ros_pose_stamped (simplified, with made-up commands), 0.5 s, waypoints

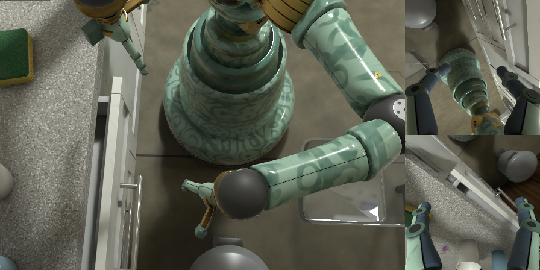R 351 68 1063, 0 0 -100, 0 100 0, 83, tips 0 -49 96, 0 49 97. L 405 297 924, 16 -30 -94, 26 -91 33, 47, tips 0 31 97, 0 -27 97. Camera 478 386 1677, -19 -21 -96, -73 68 -1
right_pose: {position: {x: 0.3513, y: 0.0681, z: 1.0626}, orientation: {x: 0.001, y: -1.000, z: 0.001, w: 0.001}}
right_gripper: {position: 0.0832}
right_thumb: {thumb_x: 0.0000, thumb_y: -0.0495, thumb_z: 0.0965}
right_index: {index_x: 0.0000, index_y: 0.0490, index_z: 0.0969}
left_pose: {position: {x: 0.4052, y: 0.2968, z: 0.9236}, orientation: {x: 0.975, y: 0.144, z: 0.058, w: 0.162}}
left_gripper: {position: 0.0472}
left_thumb: {thumb_x: 0.0000, thumb_y: 0.0306, thumb_z: 0.0965}
left_index: {index_x: 0.0000, index_y: -0.0275, index_z: 0.0967}

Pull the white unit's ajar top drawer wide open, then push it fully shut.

right_pose: {position: {x: 0.3513, y: 0.0681, z: 1.0626}, orientation: {x: 0.001, y: -1.000, z: 0.001, w: 0.000}}
left_pose: {position: {x: 0.4539, y: 0.2479, z: 0.8477}, orientation: {x: 0.914, y: 0.258, z: 0.106, w: 0.295}}
left_gripper: {position: 0.0440}
left_thumb: {thumb_x: 0.0000, thumb_y: 0.0274, thumb_z: 0.0967}
left_index: {index_x: 0.0000, index_y: -0.0275, index_z: 0.0970}
